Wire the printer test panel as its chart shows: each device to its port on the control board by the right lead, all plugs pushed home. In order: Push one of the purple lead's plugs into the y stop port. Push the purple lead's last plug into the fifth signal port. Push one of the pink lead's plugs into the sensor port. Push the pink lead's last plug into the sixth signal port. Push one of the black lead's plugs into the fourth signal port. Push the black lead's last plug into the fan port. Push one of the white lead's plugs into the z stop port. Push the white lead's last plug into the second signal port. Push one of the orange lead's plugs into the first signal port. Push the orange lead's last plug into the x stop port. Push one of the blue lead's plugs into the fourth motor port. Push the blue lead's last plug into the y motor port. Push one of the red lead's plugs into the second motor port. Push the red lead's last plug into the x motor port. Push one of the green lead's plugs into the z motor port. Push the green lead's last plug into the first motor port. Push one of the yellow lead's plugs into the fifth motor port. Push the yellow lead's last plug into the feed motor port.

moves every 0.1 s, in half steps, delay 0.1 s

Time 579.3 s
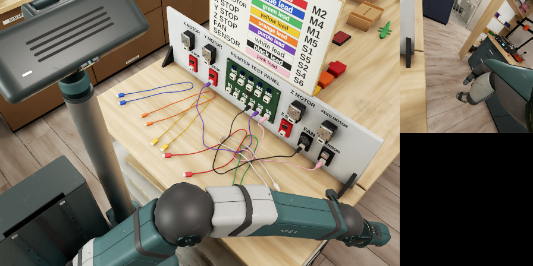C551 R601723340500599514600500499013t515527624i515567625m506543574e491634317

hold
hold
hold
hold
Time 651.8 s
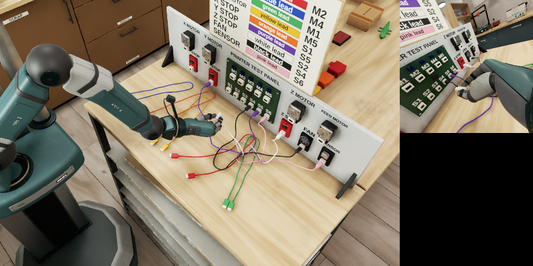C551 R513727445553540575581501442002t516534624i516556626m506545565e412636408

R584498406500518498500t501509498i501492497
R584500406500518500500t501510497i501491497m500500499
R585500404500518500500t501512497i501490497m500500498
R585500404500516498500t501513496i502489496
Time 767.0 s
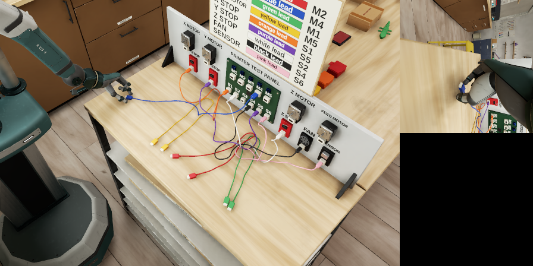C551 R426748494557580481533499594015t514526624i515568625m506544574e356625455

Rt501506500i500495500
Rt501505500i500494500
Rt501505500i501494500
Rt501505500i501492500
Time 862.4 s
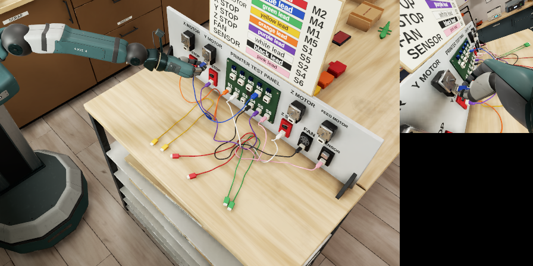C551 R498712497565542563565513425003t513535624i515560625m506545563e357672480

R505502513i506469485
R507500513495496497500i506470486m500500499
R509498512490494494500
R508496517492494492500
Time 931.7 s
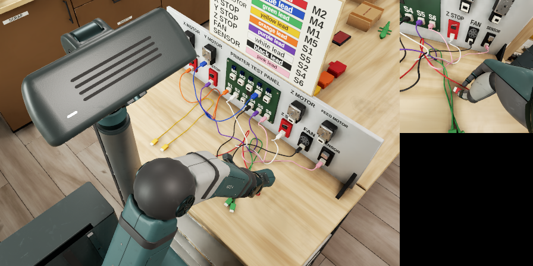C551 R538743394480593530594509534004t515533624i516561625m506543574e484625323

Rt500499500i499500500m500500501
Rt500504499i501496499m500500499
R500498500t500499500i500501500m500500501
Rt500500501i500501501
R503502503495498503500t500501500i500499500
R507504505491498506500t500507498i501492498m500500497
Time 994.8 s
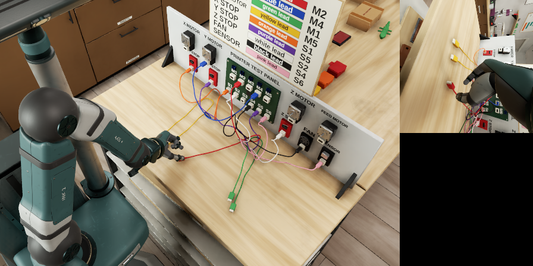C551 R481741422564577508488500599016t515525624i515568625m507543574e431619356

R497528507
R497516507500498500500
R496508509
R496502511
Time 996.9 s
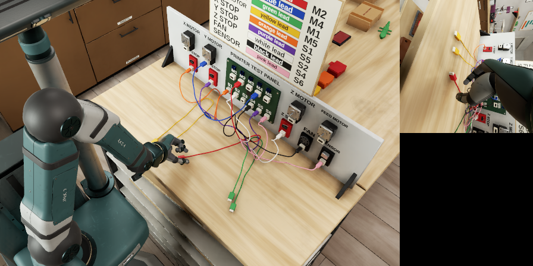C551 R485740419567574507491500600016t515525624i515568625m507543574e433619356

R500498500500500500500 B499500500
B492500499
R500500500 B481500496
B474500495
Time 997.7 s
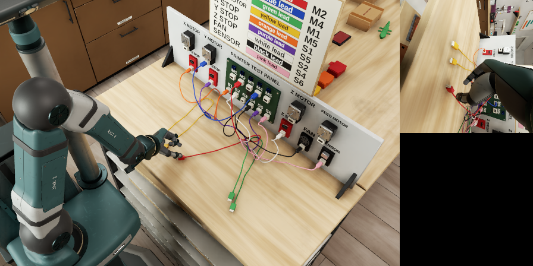C551 R479740425567574505492500600016t515525624i515568625m507543574e427619362

hold
hold
hold
R500506508500498500500
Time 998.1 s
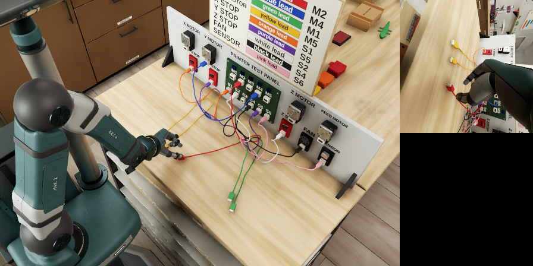C551 R480740424567574506492500600016t515525624i515568625m507543574e427619362

R498512519500496500500
R498516519
R497516515500498500500
R498514509500498500500
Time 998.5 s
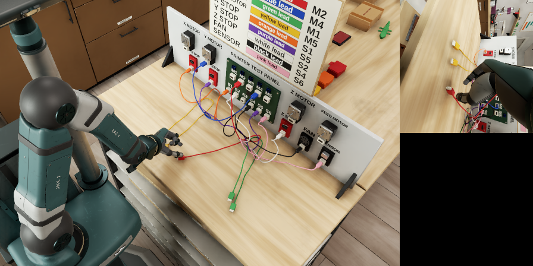C551 R480742427567574507490500600016t515525624i515568625m507543574e429620365

R499512504
R498508500
hold
hold
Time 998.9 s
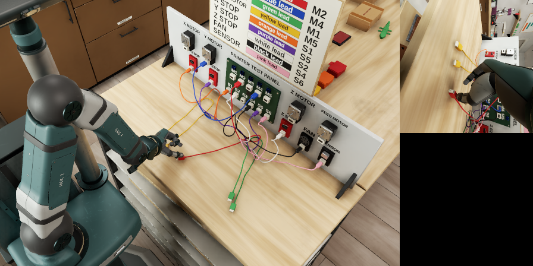C551 R479744428567574507489500599015t514525624i515568625m507543574e430622368

hold
R498502502
R499502504
R497502507500498500500t503500501
R497502507
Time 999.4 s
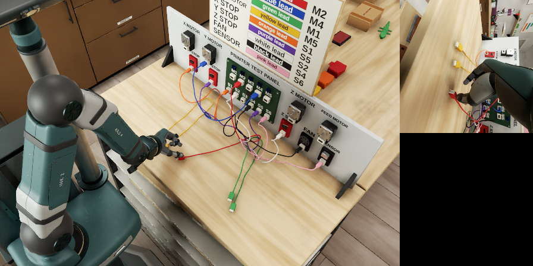C551 R479745428567574507489500599016t514525624i515568625m507543574e430622368

R497502507
R498502509t504502500
R498504509
R498504509500498500500
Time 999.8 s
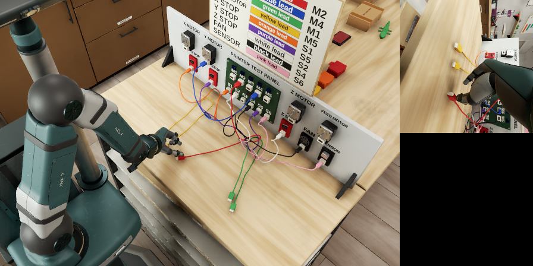C551 R479745430567574508488500599018t513523625i515568625m507543574e430622369

R498506509t505503499
R498508509t506504499
R497510507
R497510503
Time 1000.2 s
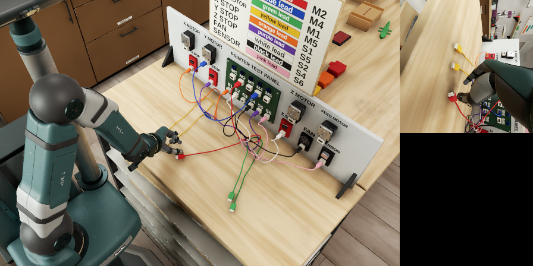C551 R479745431567574508487500599013t515528624i515568625m507543574e430622370

Rt500498500
R498504500t498498500
Rt497498500
hold
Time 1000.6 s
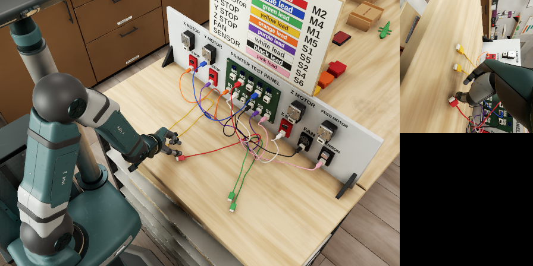C551 R478747432566574509487500599015t517526624i515568625m507543574e431623371

hold
hold
hold
hold
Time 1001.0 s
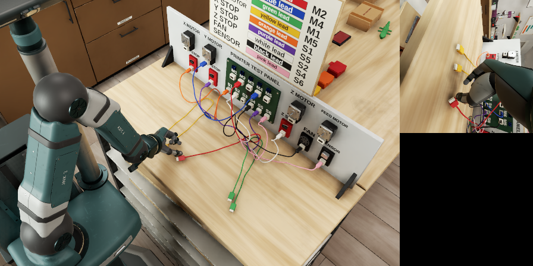C551 R478747432566574509487500599015t516526624i515568625m507543574e431623371

hold
hold
hold
hold
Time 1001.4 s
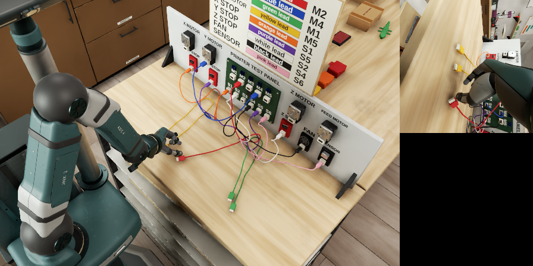C551 R478747432566574509487500599015t516526624i515568625m507543574e431623371

hold
hold
hold
hold
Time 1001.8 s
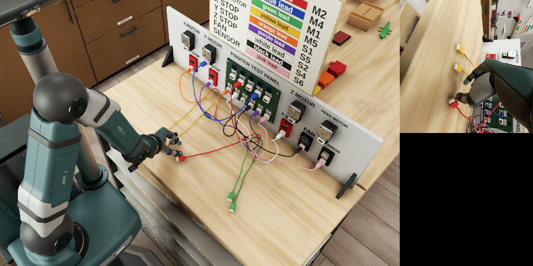C551 R478747432566574509487500599015t516526624i515568625m507543574e431623371

hold
hold
hold
hold
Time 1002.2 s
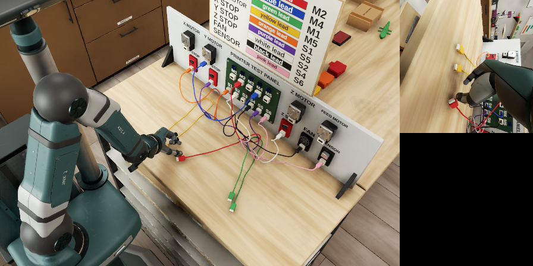C551 R478747432566574509487500599015t516526624i515568625m507543574e431623371

hold
hold
hold
hold
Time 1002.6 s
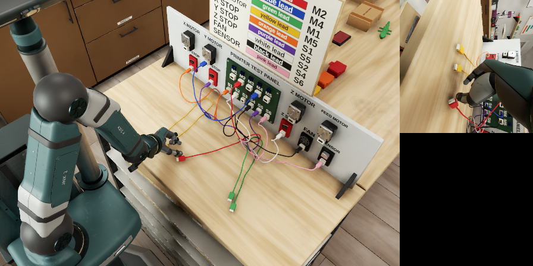C551 R478747432566574509487500599015t516526624i515568625m507543574e431623371

hold
hold
hold
hold
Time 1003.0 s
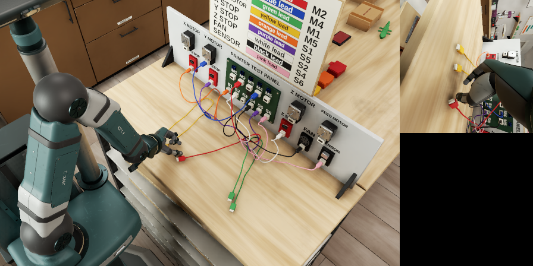C551 R478747432566574509487500599015t516526624i515568625m507543574e431623371

hold
hold
hold
hold
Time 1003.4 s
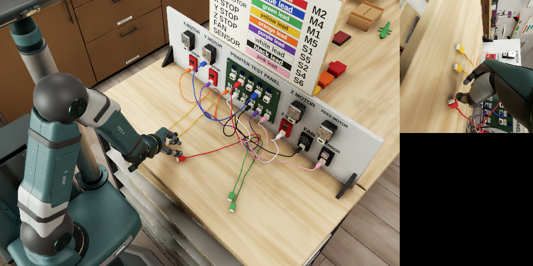C551 R478747432566574509487500599015t516526624i515568625m507543574e431623371

hold
hold
hold
hold
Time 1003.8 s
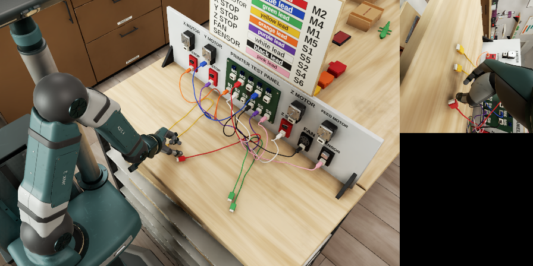C551 R478747432566574509487500599015t516526624i515568625m507543574e431623371

hold
hold
hold
hold
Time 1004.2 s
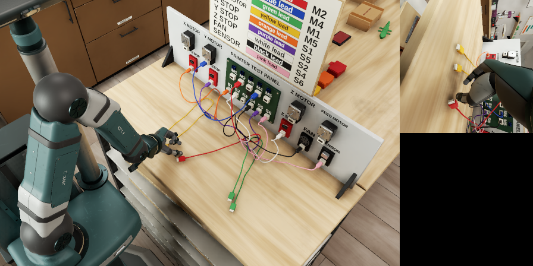C551 R478747432566574509487500599015t516526624i515568625m507543574e431623371

hold
hold
hold
hold
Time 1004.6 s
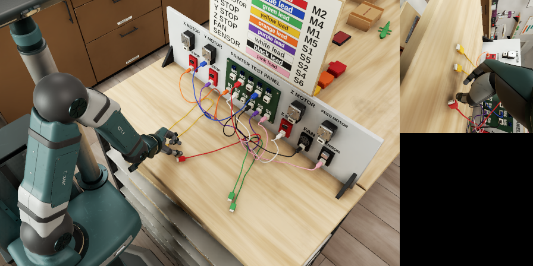C551 R478747432566574509487500599015t516526624i515568625m507543574e431623371

hold
hold
hold
hold
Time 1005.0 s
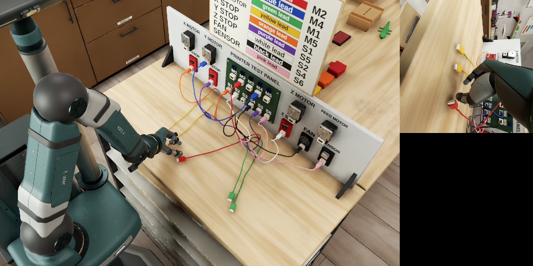C551 R478747432566574509487500599015t516526624i515568625m507543574e431623371

hold
hold
hold
hold
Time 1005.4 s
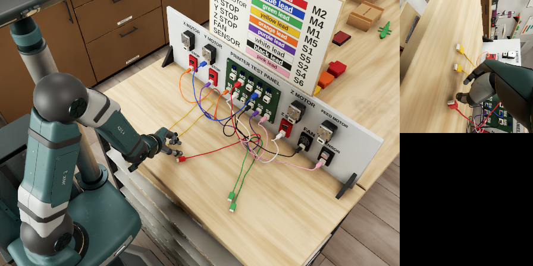C551 R478747432566574509487500599015t516526624i515568625m507543574e431623371

hold
hold
hold
hold
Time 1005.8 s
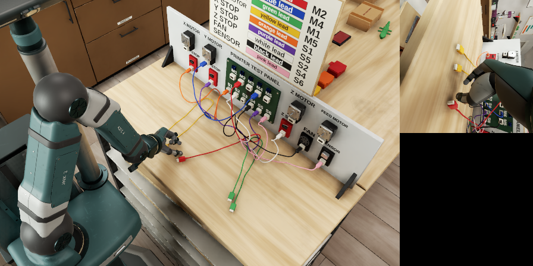C551 R478747432566574509487500599015t516526624i515568625m507543574e431623371

hold
hold
hold
hold
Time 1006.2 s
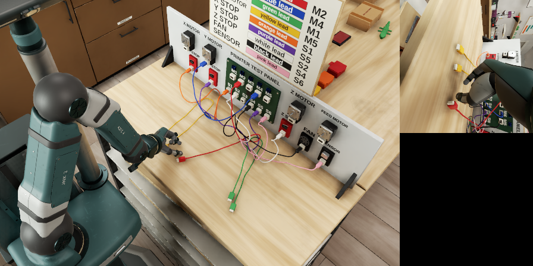C551 R478747432566574509487500599015t516526624i515568625m507543574e431623371

hold
hold
hold
hold
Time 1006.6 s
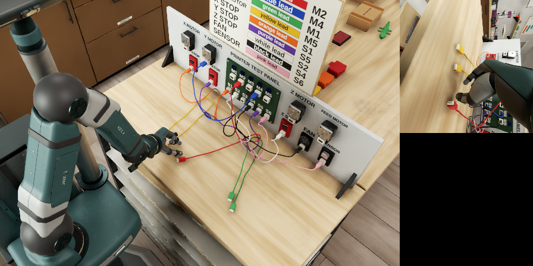C551 R478747432566574509487500599015t516526624i515568625m507543574e431623371

hold
hold
hold
hold
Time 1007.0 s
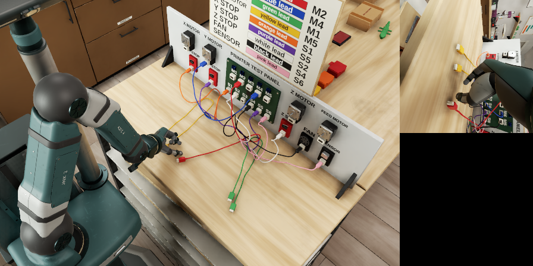C551 R478747432566574509487500599015t516526624i515568625m507543574e431623371

R500498498
R503486493500502500500
R508472488500504500500
R514474479500506500500
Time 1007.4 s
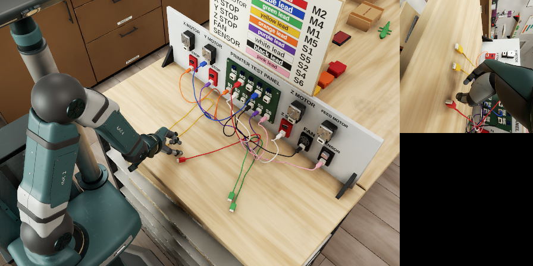C551 R479746431566574508487500599015t516526624i515568625m507543574e431623370

R517484474500508500500
R512494481
hold
R502498498
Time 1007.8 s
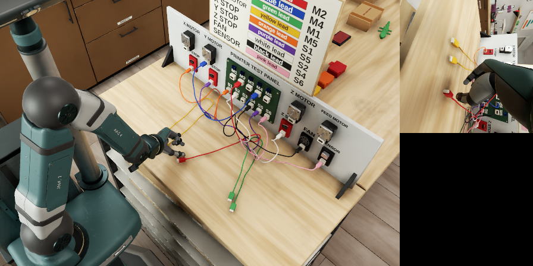C551 R481742427566574506492500600015t516526624i515568625m507543574e429620365

hold
hold
R500502498
R499506496502500498500
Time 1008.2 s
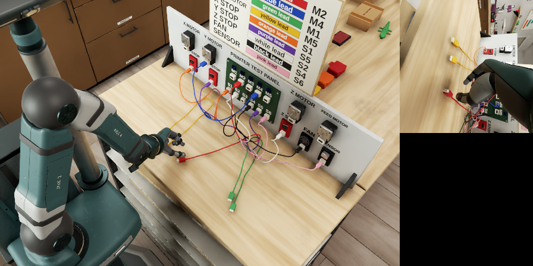C551 R482742427567574506492500600015t516526624i515568625m507543574e429620365

R496512493501498496500
R496514493
R499514496
hold
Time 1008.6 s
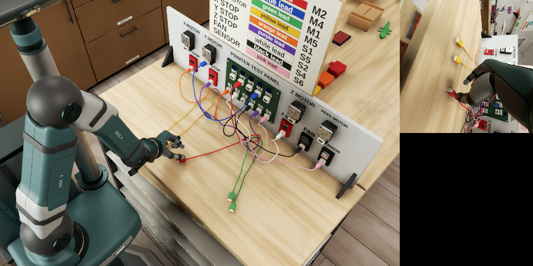C551 R481744426568573506491500600015t516526624i515568625m507543574e430621367

hold
hold
R501500496500500500500
R503500493
R502498491500502500500
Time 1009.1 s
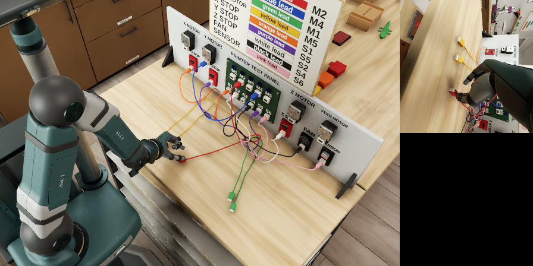C551 R481745425568573506491500600015t515526624i515568625m507543574e431622367

R502498491
R502500491500502500500
R502502491
R502504491500502500500
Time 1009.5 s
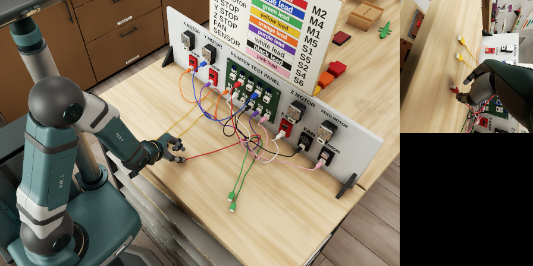C551 R482745423568573505493500600015t515526624i515568625m507543574e431622367

R503504493
R501506496
R501506496
R501506496
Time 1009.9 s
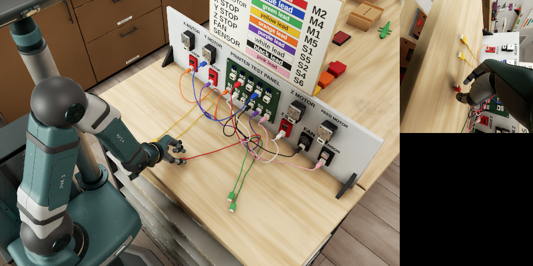C551 R482746422568573505493500600015t515526624i515568625m507543574e432622367

R502506498
hold
hold
hold
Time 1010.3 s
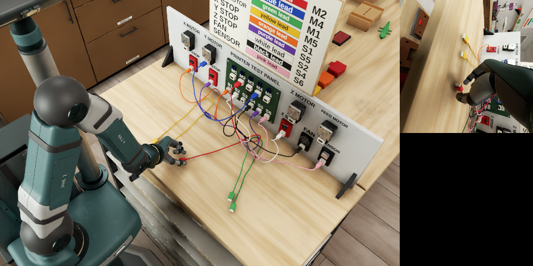C551 R482747422568573504494500600015t515526624i515568625m507543574e433623368

R499488504
R496478511500498500500
R494484518500496500500
R494498520500496500500
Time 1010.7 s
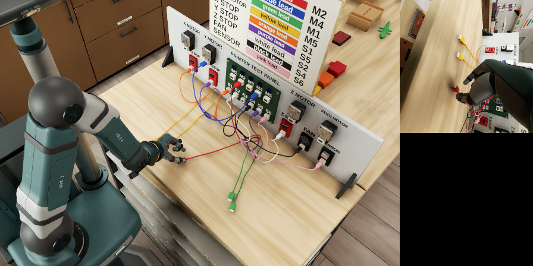C551 R482744423568573505493500600015t515526624i515568625m507543574e431621366

R497508515
R497512507
hold
Rt500500501
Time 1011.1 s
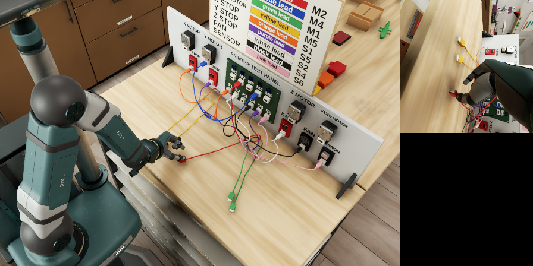C551 R481745426568573506491500600016t514525624i515568625m507543574e432622368

R500502500
Rt502500501
hold
R499502496
R499500494t503499500
R500500492
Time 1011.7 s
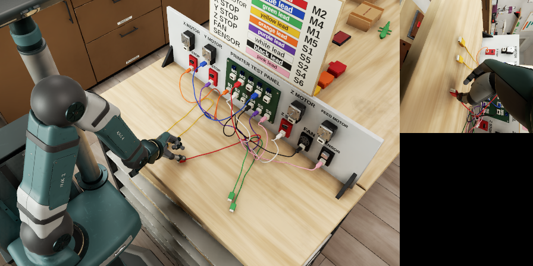C551 R481745425568573506491500600015t514526624i515568625m507543574e432622368

R500500490500502500500t503498500
R500502490
R502502491500502500500t503499500
R503504493
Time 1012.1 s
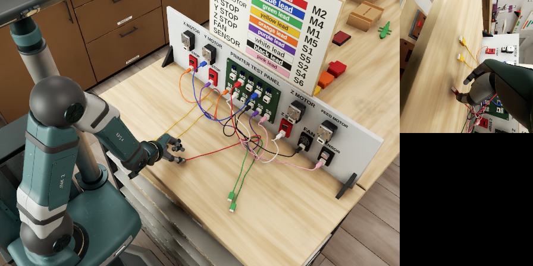C551 R481745423568573505492500600016t514525624i515568625m507543574e431622367

R501506494500502500500t503500500
R501506494
R501506496
R502506498
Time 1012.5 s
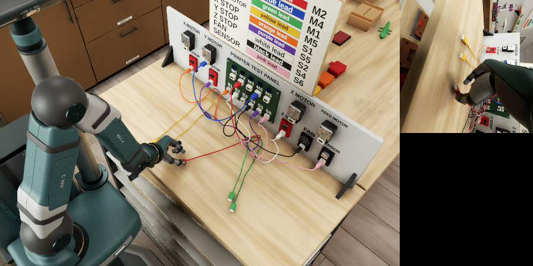C551 R482746422568573505493500600017t516524624i515568625m507543574e432622367

R502506498t500501500
Rt498501500
hold
hold
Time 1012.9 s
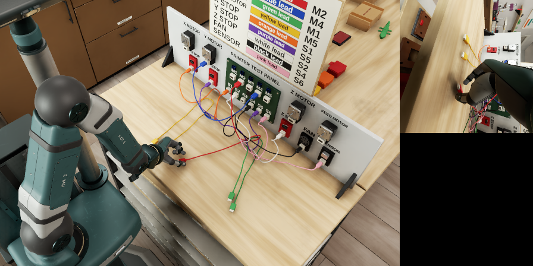C551 R482747422568573504493500600016t516525624i515568625m507543574e433623368

hold
hold
hold
hold
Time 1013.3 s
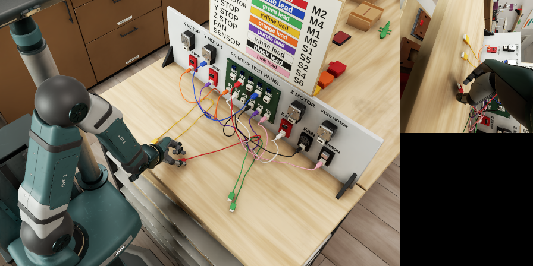C551 R482747422568573504493500600016t515525624i515568625m507543574e433623368

hold
hold
hold
hold
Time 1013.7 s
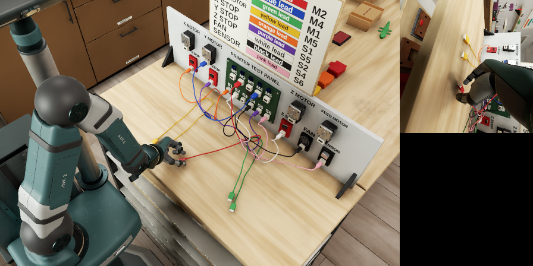C551 R482747422568573504493500600016t515525624i515568625m507543574e433623368

hold
hold
hold
hold
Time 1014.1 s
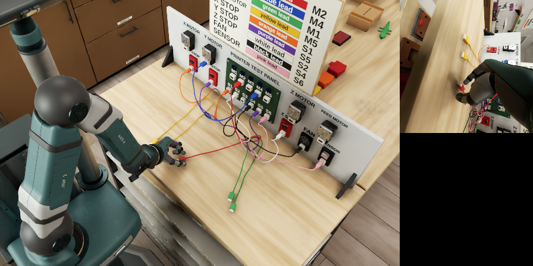C551 R482747422568573504493500600016t515525624i515568625m507543574e433623368

hold
hold
hold
hold
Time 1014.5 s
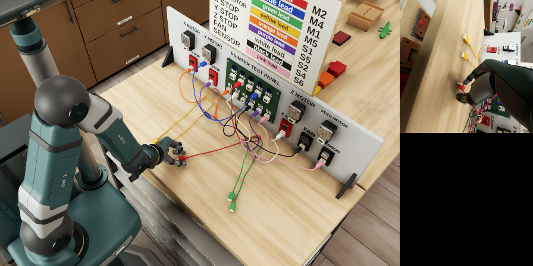C551 R482747422568573504493500600016t515525624i515568625m507543574e433623368

hold
hold
hold
R500486498
